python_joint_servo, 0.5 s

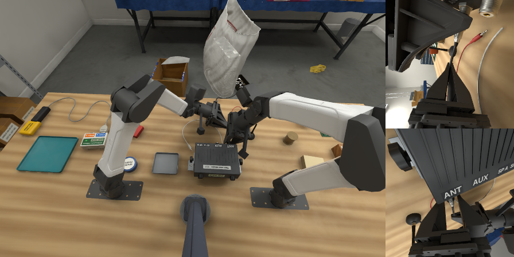R joints 28 -9 131 41 74 32, 250 -124 55, 12 37 -92, 0 93 37, 28. L joints 38 39 107 -24 32 67, 329 -124 54, -17 -94 -29, -3 29 -96, 4. Camera -88 4 634, 57 3 -82, 5 -100 0
right.servo_j([0.481, -0.158, 2.282, 0.721, 1.299, 0.551])
right.gripper.move(0.028)
left.servo_j([0.670, 0.685, 1.871, -0.424, 0.567, 1.165])
left.gripper.move(0.004)

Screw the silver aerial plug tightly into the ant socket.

right.servo_j([0.435, -0.179, 2.322, 0.684, 1.219, 0.525])
right.gripper.move(0.013)
left.gripper.move(0.002)
